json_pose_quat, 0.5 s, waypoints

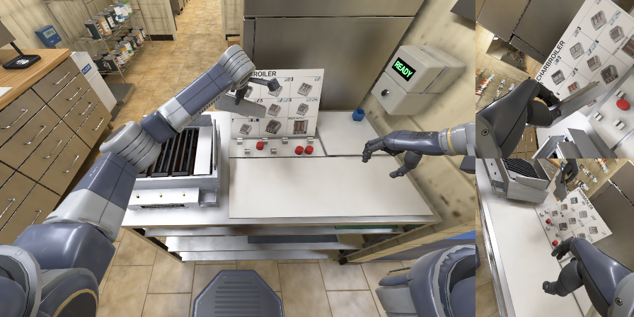R 403 -402 237, 0 0 -100, 76 65 0, 58, tips 15 11 125, 24 83 125, 6 84 125, -10 40 66, -21 39 59. L 679 -3 258, 17 18 -97, -97 22 -13, 0, tips 14 -40 124, 24 -51 126, 7 -52 125, -10 -42 56, -22 -42 51. Base. Head 0 52. Camera 110 -3 646, 61 0 -79, 0 -100 0
{"right": {"position": [0.403, -0.402, 0.237], "rotation": [0.000, 0.421, 0.907, 0.002], "gripper": 0.058, "thumb": [0.015, 0.011, 0.125], "index": [0.024, 0.083, 0.125], "middle": [0.006, 0.084, 0.125], "ring": [-0.010, 0.040, 0.066], "little": [-0.021, 0.039, 0.059]}, "left": {"position": [0.679, -0.003, 0.258], "rotation": [0.124, -0.625, 0.771, 0.014], "gripper": 0.000, "thumb": [0.014, -0.040, 0.124], "index": [0.024, -0.051, 0.126], "middle": [0.007, -0.052, 0.125], "ring": [-0.010, -0.042, 0.056], "little": [-0.022, -0.042, 0.051]}, "base": [0.000, 0.000, 0.000], "head": [0.000, 0.908]}

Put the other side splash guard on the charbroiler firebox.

{"right": {"position": [0.403, -0.401, 0.237], "thumb": [0.015, 0.011, 0.124], "middle": [0.006, 0.083, 0.125]}, "left": {"position": [0.629, 0.157, 0.278], "rotation": [0.138, -0.388, 0.911, -0.012], "thumb": [0.023, -0.088, 0.089], "index": [0.016, -0.025, 0.110], "middle": [0.004, -0.027, 0.108], "ring": [-0.011, -0.042, 0.057], "little": [-0.021, -0.041, 0.052]}}
